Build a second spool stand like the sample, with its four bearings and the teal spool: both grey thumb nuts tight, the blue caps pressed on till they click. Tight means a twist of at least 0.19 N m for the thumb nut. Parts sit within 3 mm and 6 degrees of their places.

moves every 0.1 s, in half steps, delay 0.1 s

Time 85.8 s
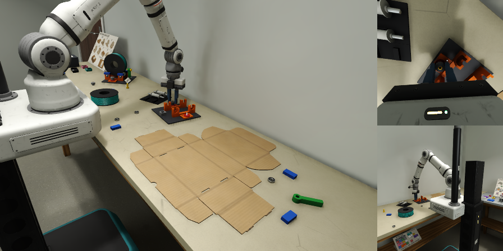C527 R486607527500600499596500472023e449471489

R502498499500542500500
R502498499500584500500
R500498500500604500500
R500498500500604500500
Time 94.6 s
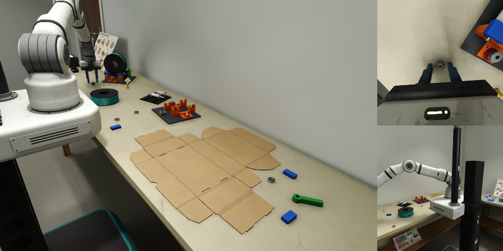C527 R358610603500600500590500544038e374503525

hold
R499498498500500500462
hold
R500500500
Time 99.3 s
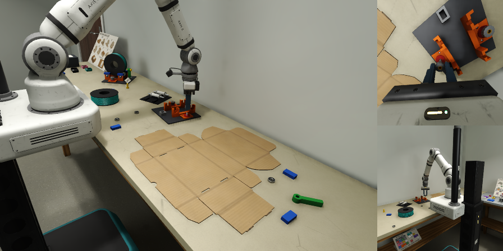C527 R505600498500600500494500600023e458465470

hold
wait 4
R500502500
R498506501
R498510501
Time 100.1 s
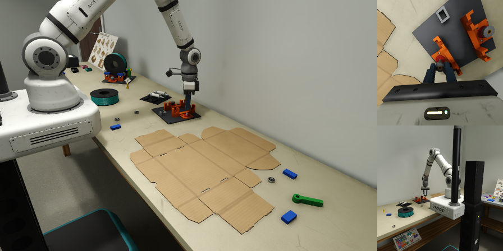C527 R504600498500600500494500600023e458465470

R498512501
R500512500
R500510500
R500508500
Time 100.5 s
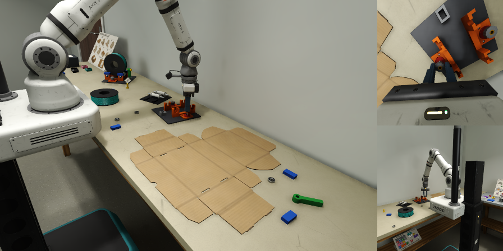C527 R504603498500600500494500600023e459467471

R500508500
R500508500
R500510500
R500512500
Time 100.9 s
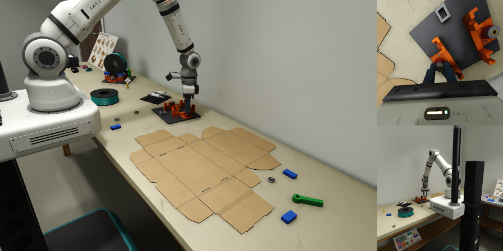C527 R504604498500600500494500600023e460468472

R500512500
R500508500
R500500500
hold
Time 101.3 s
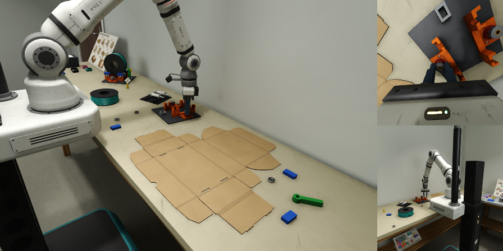C527 R504606498500600500494500600023e461469472

hold
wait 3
R500500500499542498500
R500500500499588498500
R500500500500610500500
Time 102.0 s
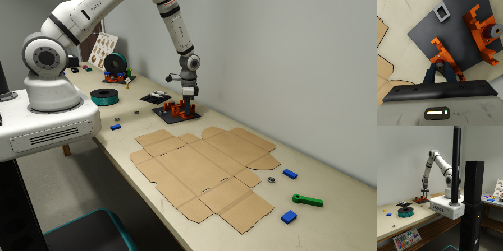C527 R504606498500600500504500600023e461469472

R500500500500610500500
R500500500500610500500
R500500500500612500500
R500498500500612500500
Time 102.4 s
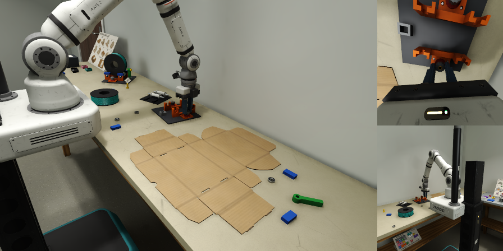C527 R504606498500600500573500568023e461469472

R500498500500612500500
R500498500500612500500
R500498500500612500500
R500498500500612500500
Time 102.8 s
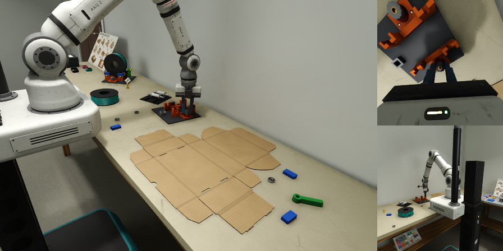C527 R504606498500600500599500485023e461469472

R500498500500612500500
R500498500500610500500
R500498500500610500500
R500498500499612498500
